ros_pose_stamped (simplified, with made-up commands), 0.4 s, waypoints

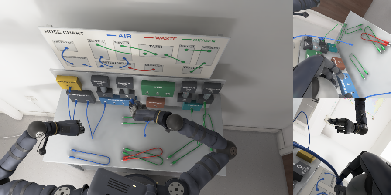R 477 -66 506, 88 44 -18, -44 90 -1, 0, tips 15 36 124, 16 58 126, 7 45 63, -10 43 56, -22 42 50. L 406 228 370, 42 -7 -91, 17 99 0, 19, tips 15 -23 124, 15 -71 125, 6 -43 74, -10 -40 66, -22 -39 60. Base. Camera 69 -112 1442, 42 -2 -91, -5 -100 -1
right_pose: {position: {x: 0.4769, y: -0.0661, z: 0.5063}, orientation: {x: -0.178, y: 0.746, z: 0.143, w: 0.626}}
right_gripper: {position: 0.0003}
right_thumb: {thumb_x: 0.0152, thumb_y: 0.0363, thumb_z: 0.1239}
right_index: {index_x: 0.0161, index_y: 0.0583, index_z: 0.1260}
right_middle: {middle_x: 0.0066, middle_y: 0.0449, middle_z: 0.0630}
right_ring: {ring_x: -0.0100, ring_y: 0.0432, ring_z: 0.0558}
right_little: {little_x: -0.0220, little_y: 0.0419, little_z: 0.0505}
left_pose: {position: {x: 0.4061, y: 0.2279, z: 0.3697}, orientation: {x: 0.084, y: 0.973, z: -0.018, w: 0.215}}
left_gripper: {position: 0.0193}
left_thumb: {thumb_x: 0.0153, thumb_y: -0.0229, thumb_z: 0.1242}
left_index: {index_x: 0.0151, index_y: -0.0710, index_z: 0.1252}
left_middle: {middle_x: 0.0058, middle_y: -0.0432, middle_z: 0.0743}
left_ring: {ring_x: -0.0101, ring_y: -0.0403, ring_z: 0.0659}
left_little: {little_x: -0.0216, little_y: -0.0390, little_z: 0.0597}
base: {forward: 0.0000, left: 0.0000, turn_left: 0.000}

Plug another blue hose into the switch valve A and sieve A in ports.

right_pose: {position: {x: 0.4827, y: -0.0375, z: 0.6193}, orientation: {x: -0.133, y: 0.713, z: 0.127, w: 0.677}}
right_thumb: {thumb_x: 0.0191, thumb_y: 0.0652, thumb_z: 0.1106}
right_index: {index_x: 0.0217, index_y: 0.0274, index_z: 0.1107}
right_middle: {middle_x: 0.0065, middle_y: 0.0450, middle_z: 0.0630}
right_ring: {ring_x: -0.0100, ring_y: 0.0431, ring_z: 0.0556}
right_little: {little_x: -0.0215, little_y: 0.0416, little_z: 0.0507}
left_pose: {position: {x: 0.4060, y: 0.2280, z: 0.3697}, orientation: {x: 0.084, y: 0.973, z: -0.018, w: 0.215}}
left_gripper: {position: 0.0189}
left_thumb: {thumb_x: 0.0152, thumb_y: -0.0230, thumb_z: 0.1242}
left_index: {index_x: 0.0150, index_y: -0.0709, index_z: 0.1248}
left_middle: {middle_x: 0.0057, middle_y: -0.0434, middle_z: 0.0746}
left_ring: {ring_x: -0.0101, ring_y: -0.0402, ring_z: 0.0660}
left_little: {little_x: -0.0215, little_y: -0.0393, little_z: 0.0597}
